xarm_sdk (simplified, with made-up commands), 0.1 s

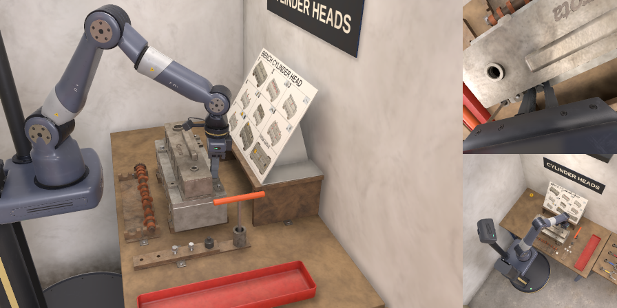R 503 -193 129, -9 0 -100, 19 98 -1, 18. Base. Camera 261 -1239 793, 24 84 -49, 96 -28 -1
arm.set_servo_cartesian([503.4, -193.4, 128.7, -179.2, -5.0, 169.3])
arm.set_gripper_position(142)
base.move(0.0, 0.0, 0.0)

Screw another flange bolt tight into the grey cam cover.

arm.set_servo_cartesian([503.5, -193.5, 128.9, -179.2, -5.0, 171.3])
arm.set_gripper_position(204)
